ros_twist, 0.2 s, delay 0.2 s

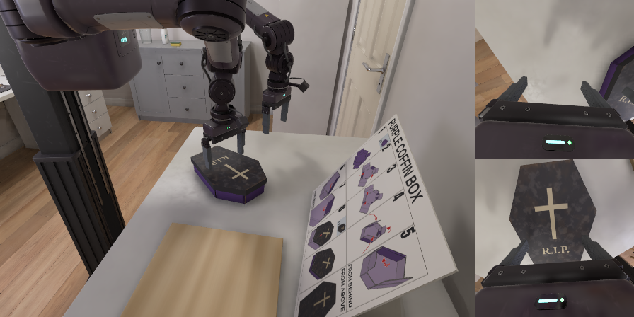R 366 -48 882, 0 1 -100, -77 -64 0, 110. L 538 120 906, -1 0 -100, -62 -78 0, 110. Base. Camera 388 -748 1320, 2 84 -54, 100 -3 -2

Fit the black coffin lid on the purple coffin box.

right_twist: {linear: {x: 0.002, y: -0.002, z: -0.051}, angular: {x: 0.00, y: 0.00, z: 0.00}}
right_gripper: {position: 0.110}
left_twist: {linear: {x: 0.000, y: 0.000, z: 0.000}, angular: {x: 0.00, y: 0.00, z: 0.00}}
left_gripper: {position: 0.110}
cmd_vel: {linear: {x: 0.000, y: 0.000}, angular: {z: 0.00}}
